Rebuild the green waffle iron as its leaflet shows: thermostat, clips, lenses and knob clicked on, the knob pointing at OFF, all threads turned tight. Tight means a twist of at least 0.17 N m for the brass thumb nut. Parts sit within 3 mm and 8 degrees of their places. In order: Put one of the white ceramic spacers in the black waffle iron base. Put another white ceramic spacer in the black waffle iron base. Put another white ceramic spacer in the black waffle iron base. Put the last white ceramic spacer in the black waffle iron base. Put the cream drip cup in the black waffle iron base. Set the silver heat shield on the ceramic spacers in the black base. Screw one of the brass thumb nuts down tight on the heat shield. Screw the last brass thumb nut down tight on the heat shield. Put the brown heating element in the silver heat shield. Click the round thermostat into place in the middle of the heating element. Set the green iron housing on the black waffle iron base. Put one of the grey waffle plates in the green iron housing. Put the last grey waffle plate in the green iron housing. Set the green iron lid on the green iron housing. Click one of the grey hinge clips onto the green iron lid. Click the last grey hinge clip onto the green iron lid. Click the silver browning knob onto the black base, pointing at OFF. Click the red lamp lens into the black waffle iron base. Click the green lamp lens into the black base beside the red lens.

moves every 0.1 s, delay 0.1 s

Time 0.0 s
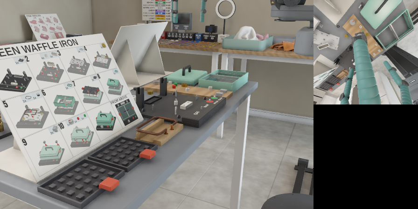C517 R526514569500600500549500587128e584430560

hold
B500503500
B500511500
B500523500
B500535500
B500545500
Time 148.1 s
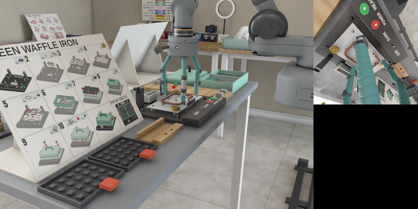C517 R520571513498600500587501451115e554448501

R473487538501490500460
R469496544501489501460
R468500546501489501460
R468500546501489501460
R468500545501489501460
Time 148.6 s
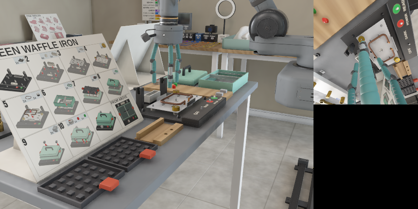C517 R507564533498600501594502467077e550453512

R467500545502489502500
R466501544502489503500
R467500545502489502500
R469500545502489502500
R470501543502489502500
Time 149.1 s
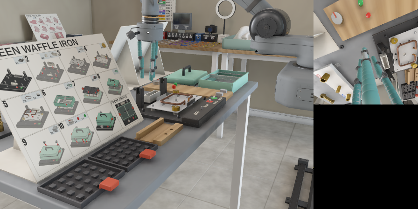C517 R491564557497600502599503487037e539467526

R474508536502491502500
R479516528502493502500
R487520517
R494519507501499501500
R498512502
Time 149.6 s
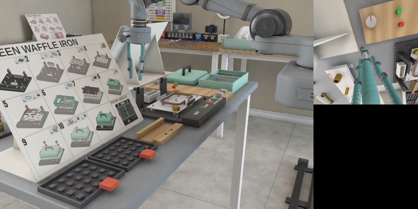C517 R480570574495600503600505501037e531488537

hold
R499501500
hold
hold
hold
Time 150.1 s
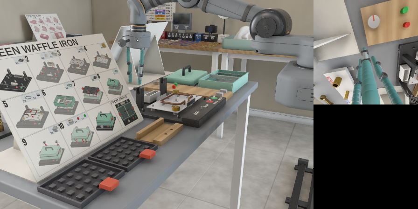C517 R479573574495600504600505501037e531490537

R500509500
R500519500
R500522501
R499518501
R499511500
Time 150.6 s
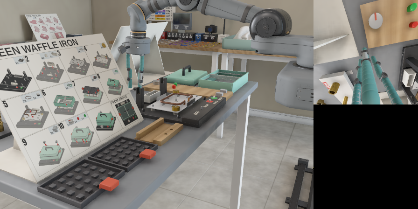C517 R479580574495600504600505501037e530492538

hold
hold
R500500500500500500478
hold
hold
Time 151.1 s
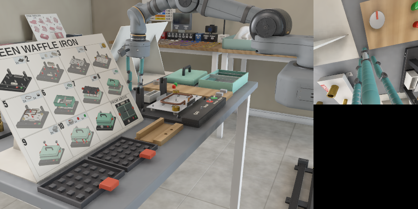C517 R479582574495600504600505501036e530494538

hold
hold
hold
R500500500500500500493
hold
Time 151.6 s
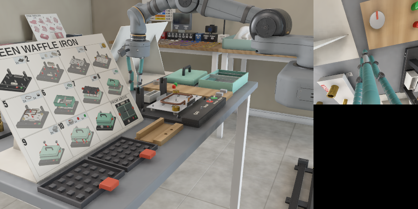C517 R479582574495600504600505501022e530494538

hold
hold
hold
R502486500
R506474499497502501500
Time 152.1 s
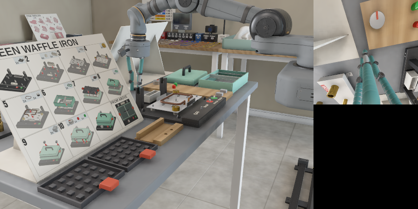C517 R479582574495600504600505501021e530494538

R520470495489509504500
R536477492481517507500
R547486491475522507500
R552494489470523506500
R552498487468523504500
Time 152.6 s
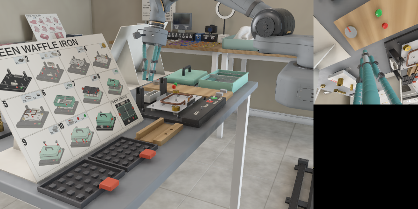C517 R495570570483596479596512473021e544478545

R551498488467522502500
R552498488467521500500
R552498489466520498500
R552497489465518496500
R551498489465515495500
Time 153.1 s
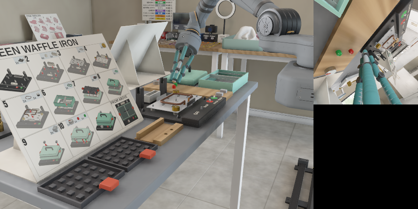C517 R522569564464571439577486438021e566479564

R544506491469511494500
R534514493476508495500
R519519496486504497500
R507518498
R501511499
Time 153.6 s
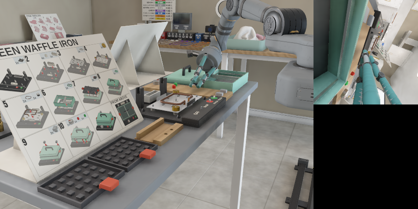C517 R540574560456543421565455439021e582498579

hold
hold
hold
R500503499496500501500
R500504499495500502500
R500504499494499503500
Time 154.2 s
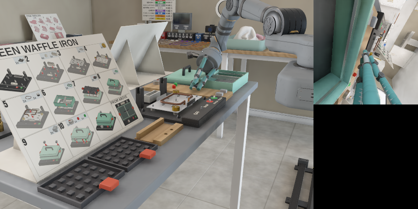C517 R540576560457547423564456437021e582498578

R500505499492499503500
hold
hold
hold
hold
